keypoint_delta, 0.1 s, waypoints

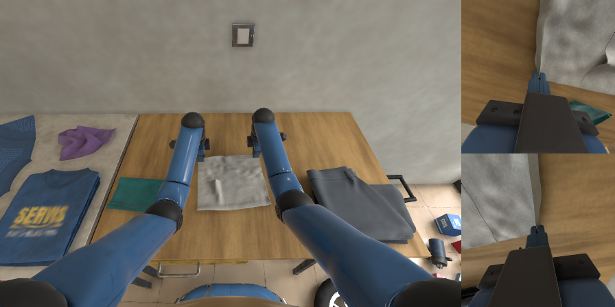R 111 708 555, -1 100 8, -10 -8 99, 3. L -128 707 533, -1 100 9, 10 9 -99, 3. Base. Head 0 52. Camera 1541, 0 78 62, 100 0 0

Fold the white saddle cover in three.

R503478468499500521498494529 L503479468498500521498493529 B500500500 E499500
